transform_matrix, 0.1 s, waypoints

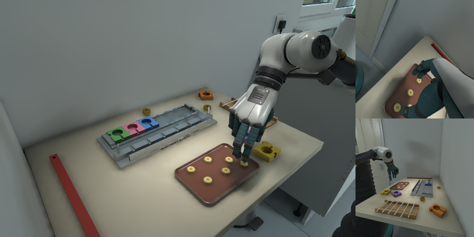R 328 -222 93, 0 0 -100, 50 86 0, 72, tips 15 3 124, 24 90 125, 6 90 125, -10 40 66, -21 39 59. Base. Camera 433 220 425, 13 -84 -53, -99 -17 2
matrix: -0.863 0.505 0.002 0.328 0.505 0.863 0.001 -0.222 -0.002 0.002 -1.000 0.093; gripper: 0.072; thumb: 0.015 0.003 0.124; index: 0.024 0.090 0.125; middle: 0.006 0.090 0.125; ring: -0.010 0.040 0.066; little: -0.021 0.039 0.059
base: 0.000 0.000 0.000

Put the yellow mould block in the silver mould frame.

matrix: -0.863 0.506 0.008 0.327 0.506 0.863 0.005 -0.221 -0.004 0.008 -1.000 0.094; gripper: 0.073; thumb: 0.015 0.003 0.125; middle: 0.006 0.091 0.125; little: -0.021 0.039 0.060
base: -0.009 -0.019 -0.101
